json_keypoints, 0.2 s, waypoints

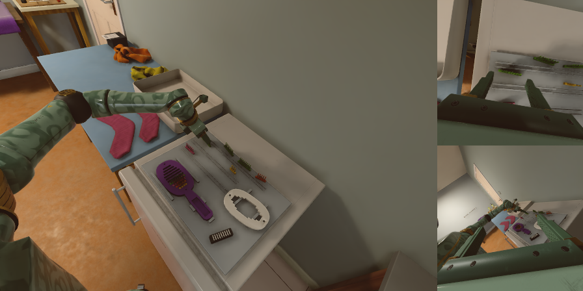R 384 -195 335, 31 95 -5, 87 -30 -39, 110. L 593 427 56, 46 3 -89, 6 -100 0, 68. Camera 300 -51 613, 42 53 -74, 84 -54 10
{"right": {"points": [346.6, -309.3, 341.6, 326.9, -175.6, 360.3, 440.2, -215.1, 310.2]}, "left": {"points": [538.5, 423.9, 163.1, 595.9, 383.3, 56.5, 590.7, 470.8, 56.4]}}

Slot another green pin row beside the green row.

{"right": {"points": [346.8, -308.7, 341.7, 327.2, -175.0, 360.4, 440.4, -214.5, 310.2]}, "left": {"points": [544.8, 422.9, 149.2, 602.4, 383.0, 42.3, 597.1, 470.6, 42.9]}}
